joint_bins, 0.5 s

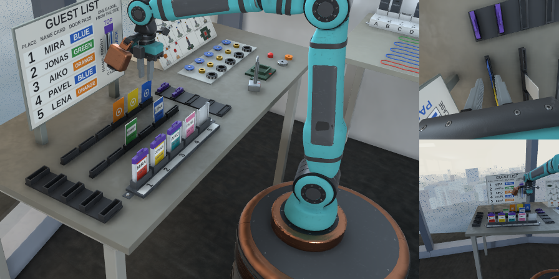R joints -6 2 104 0 74 -79, 669 64 895, 0 0 -100, -100 9 0, 24. Camera -102 1331 1666, 32 -76 -57, -91 -42 6

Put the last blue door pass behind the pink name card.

128 130 133 128 121 128 55
